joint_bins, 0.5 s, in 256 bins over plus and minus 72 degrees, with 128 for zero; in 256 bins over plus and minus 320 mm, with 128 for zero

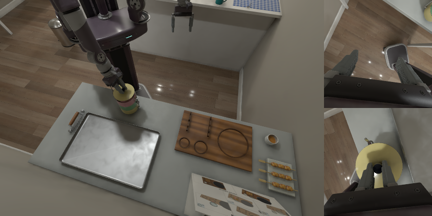R joints -8 8 51 98 68 11 84, 432 -97 200, 28 21 -94, 60 -80 0, 22. L joints 54 -1 19 127 33 36 75, 277 368 322, 28 -15 -95, -41 -91 2, 94. Torso joints 866. Base. Camera 976 -122 890, -43 21 -88, 46 89 -1

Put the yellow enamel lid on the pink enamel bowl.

128 127 140 118 134 128 122 1 128 128 128 128 128 128 128 255 128 128 128 128
